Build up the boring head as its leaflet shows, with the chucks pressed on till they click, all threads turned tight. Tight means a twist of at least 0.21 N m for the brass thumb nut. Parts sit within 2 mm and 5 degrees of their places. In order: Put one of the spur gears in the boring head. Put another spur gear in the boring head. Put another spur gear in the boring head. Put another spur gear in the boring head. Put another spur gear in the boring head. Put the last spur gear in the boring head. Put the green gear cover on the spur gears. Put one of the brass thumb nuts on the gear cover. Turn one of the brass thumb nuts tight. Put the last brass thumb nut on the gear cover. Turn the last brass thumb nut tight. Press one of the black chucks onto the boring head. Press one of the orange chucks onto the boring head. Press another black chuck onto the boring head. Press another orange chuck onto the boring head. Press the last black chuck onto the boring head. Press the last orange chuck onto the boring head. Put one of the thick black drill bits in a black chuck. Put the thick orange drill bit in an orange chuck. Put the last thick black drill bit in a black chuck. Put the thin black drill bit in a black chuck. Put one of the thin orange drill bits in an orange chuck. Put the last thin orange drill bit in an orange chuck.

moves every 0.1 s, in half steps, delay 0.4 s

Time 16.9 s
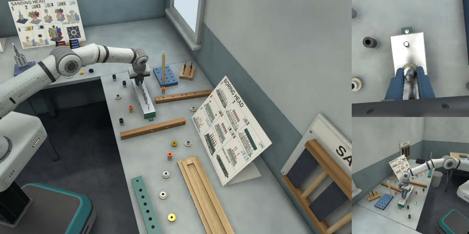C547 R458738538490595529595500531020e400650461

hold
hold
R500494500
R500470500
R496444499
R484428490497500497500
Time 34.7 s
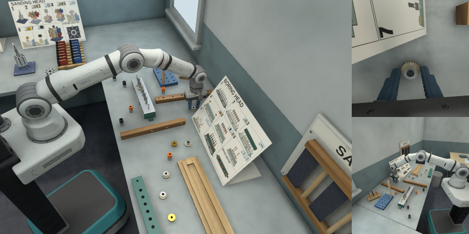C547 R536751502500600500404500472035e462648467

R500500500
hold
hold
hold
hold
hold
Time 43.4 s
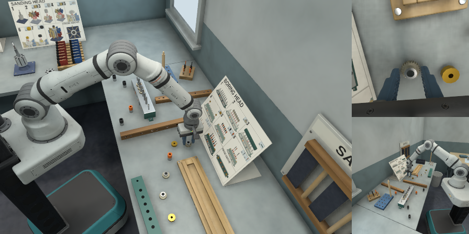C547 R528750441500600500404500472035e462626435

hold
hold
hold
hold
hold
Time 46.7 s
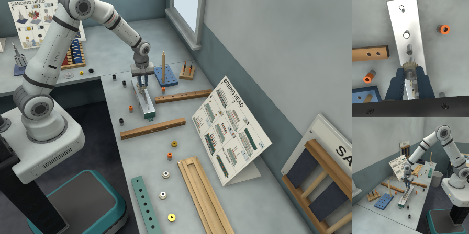C547 R467723515500600500403500474019e420596471

R500520498
R500524498
R500520500
R500522500
R500532500500498500500
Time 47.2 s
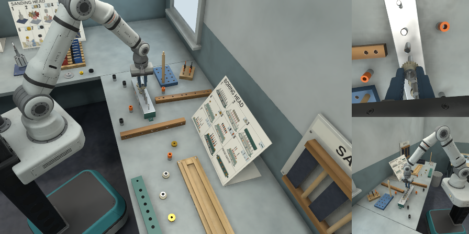C547 R466725515500600500403500474019e421597472

R500540500
R500542500
R500538500
R500532500
R500518500
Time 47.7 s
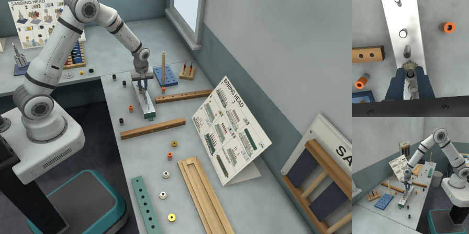C547 R467733515500600500404500473019e424601475

R500506500
hold
hold
R500502500500500500513
hold
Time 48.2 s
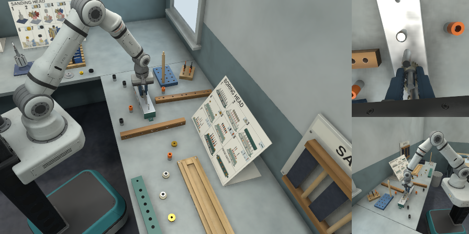C547 R467739515500600500404500473019e427605477

hold
hold
R500482500
R500456500
R503434488
R508428467
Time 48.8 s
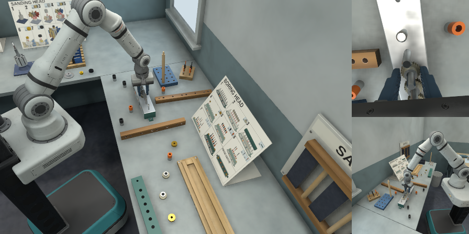C547 R467739515500600500404500473032e427605478

R519442439
R527462412
R533480395500500500503
R535490389
R535496389
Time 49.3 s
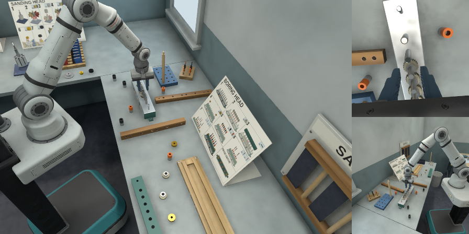C547 R468725509500600500404500473032e422596469

R535500389
R535500387
R535504387
R535506389
R535508389
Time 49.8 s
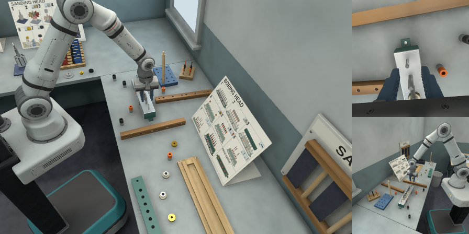C547 R477723478500600501404500473035e425591454

R535510389
R535512387
R537514389
R537516389
R536518391
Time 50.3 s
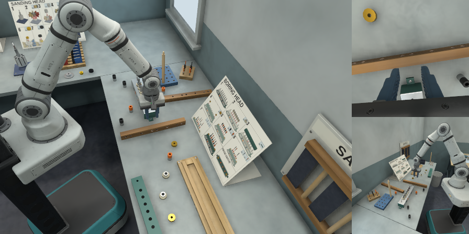C547 R485724453500600501404500473035e430591440

R534522391
R534524391
R534528391
R533536397
R530544408
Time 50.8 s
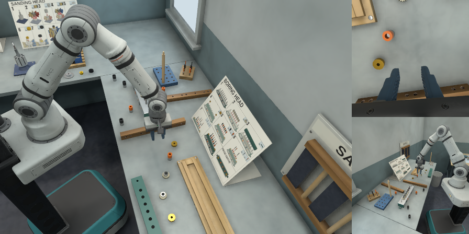C547 R494729424500600500404500473035e437595425

R523546429
R515544456
R507532481
R503516497
hold
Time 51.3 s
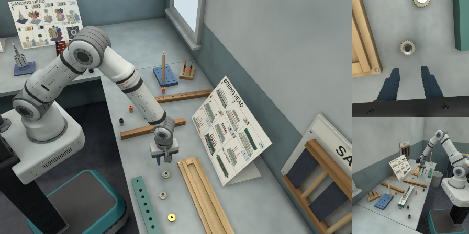C547 R501738400500600500404500473035e446605411

hold
hold
R502520499500498500500
R505540497
R505544497
R502530499
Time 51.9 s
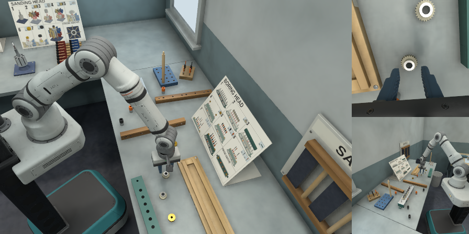C547 R502743397500600500404500473035e448608409

hold
R498504500
R500500500
R500500502500500500465
hold
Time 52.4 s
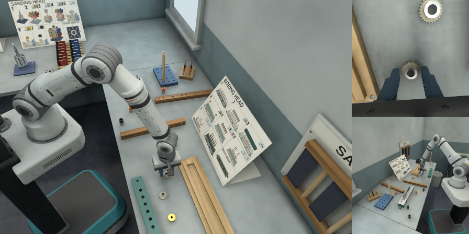C547 R502750397500600500404500472035e452614408

hold
hold
hold
hold
hold
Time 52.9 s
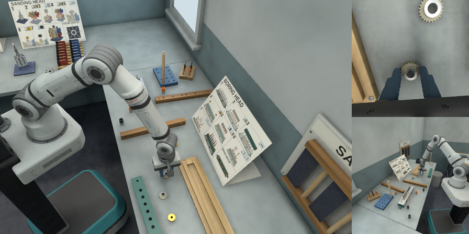C547 R502750397500600500404500472022e452614408

hold
R500476502
R496452509
R488432532
R479428561
R474436584
R469450597
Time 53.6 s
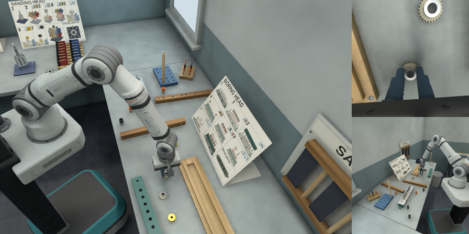C547 R502746398500600500404500472019e450610409

R467462603
R467466605
R466472607501498502500
R464474609
R466478609
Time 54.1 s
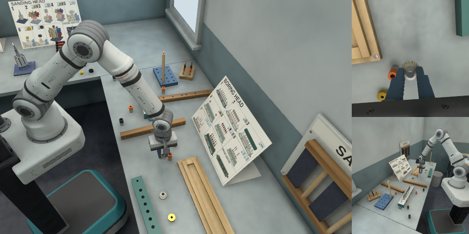C547 R497732416501600499404500472019e440598422

R466480609
R466482609
R466482609500498500500
R466484609
R466488609
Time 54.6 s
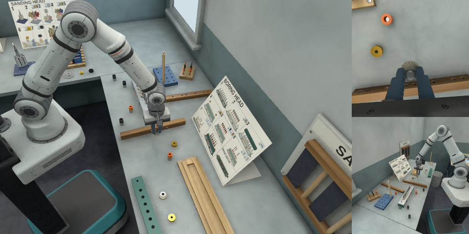C547 R488725443500600500404500471019e432592437

R466490609
R466490609
R466494609
R466498609502498500500
R469502604
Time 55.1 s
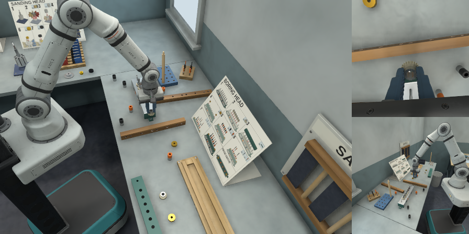C547 R480722472500600499404500471019e425590450

R471506594
R477512571
R485516548
R492510523
hold
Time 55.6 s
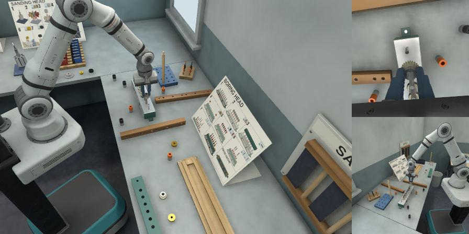C547 R472721499500600500405500470019e422593464

hold
hold
hold
R500510500
R500520500
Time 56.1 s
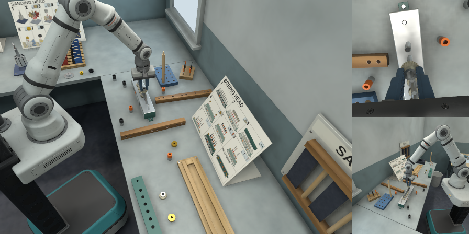C547 R469723508500600500405500470019e422595467

R502524500500502500500
R502520500
R500524500
R500532500
R500540500
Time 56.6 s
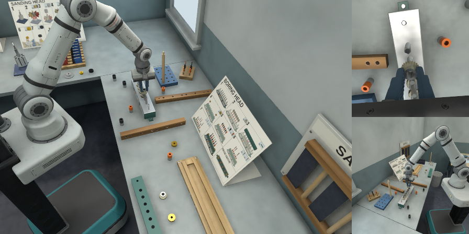C547 R469726508500600500405500470019e423596469

R500542500
R500538500
R500530500
R500518500
hold
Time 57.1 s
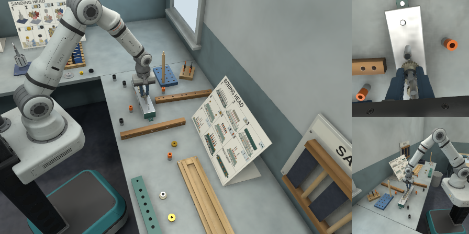C547 R469735508500600500404500471019e427601472

hold
R500500500500500500513
hold
hold
hold
